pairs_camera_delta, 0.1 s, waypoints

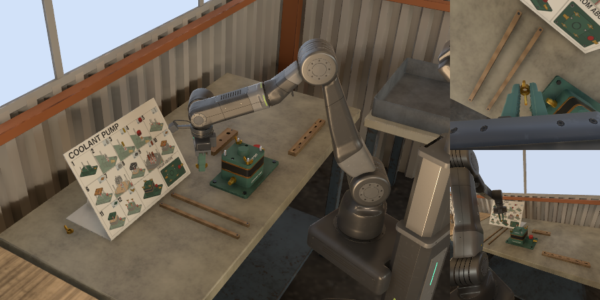R -75 49 1766, -2 84 55, -13 -55 83, 14. Base. Camera 1169, 1 -83 -55

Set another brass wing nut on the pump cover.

position x=+28 y=-33 z=+38 rotation rx=+0.5 ry=-1.3 rz=-1.6 grip=-14 | base forward=+0 left=+0 turn_left=+0.0
